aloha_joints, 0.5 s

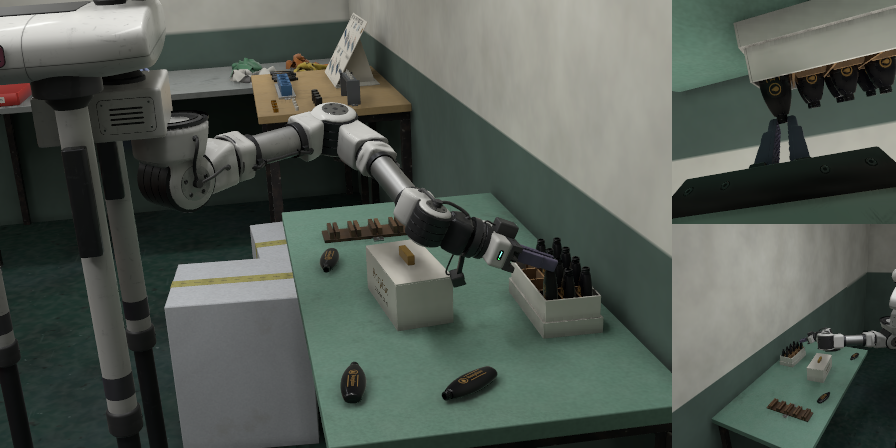R joints -40 94 106 116 164 70 81, 860 -130 131, 92 -3 -40, 3 100 -1, 12. Torso joints 644. Base. Camera 365 -1486 708, 9 94 -33, 99 -12 -6
[-0.693, 1.639, 1.843, 2.025, 2.856, 1.222, 1.405, 0.11, 0.644, 0.000, 0.000, 0.000]

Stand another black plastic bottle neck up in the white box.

[-0.668, 1.685, 1.905, 2.016, 2.865, 1.203, 1.327, 0.27, 0.643, 0.000, 0.000, 0.000]
